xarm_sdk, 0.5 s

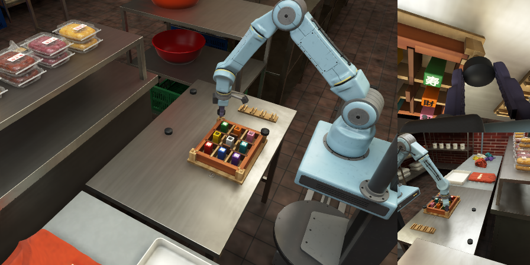R 565 30 94, 0 0 -100, 50 -87 0, 35. Camera 142 1046 938, 35 -67 -66, -88 -48 3
arm.set_servo_cartesian([564.6, 30.5, 93.8, 180.0, -0.1, 30.0])
arm.set_gripper_position(410)

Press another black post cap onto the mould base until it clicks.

arm.set_servo_cartesian([565.4, 30.7, 73.6, 179.9, 0.1, 30.1])
arm.set_gripper_position(295)
